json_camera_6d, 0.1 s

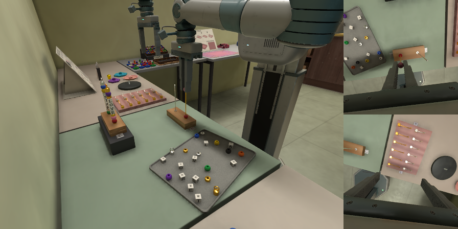R -112 -328 922, 4 88 47, -62 -35 70, 128. L 54 -103 681, 4 88 48, -50 -39 77, 17. Base. Camera 400, -4 -88 -47
{"right": {"position": [-0.112, -0.328, 0.922], "rotation": [-0.782, 0.324, -0.532, -0.622, -0.349, 0.701], "gripper": 0.128}, "left": {"position": [0.054, -0.103, 0.681], "rotation": [-0.863, 0.269, -0.428, -0.504, -0.395, 0.768], "gripper": 0.017}, "base": [0.000, 0.000, 0.000]}

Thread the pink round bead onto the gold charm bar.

{"right": {"position": [-0.112, -0.328, 0.922], "rotation": [-0.782, 0.324, -0.532, -0.622, -0.348, 0.702], "gripper": 0.128}, "left": {"position": [0.056, -0.072, 0.698], "rotation": [-0.863, 0.268, -0.429, -0.504, -0.395, 0.768], "gripper": 0.014}, "base": [0.000, 0.000, 0.000]}
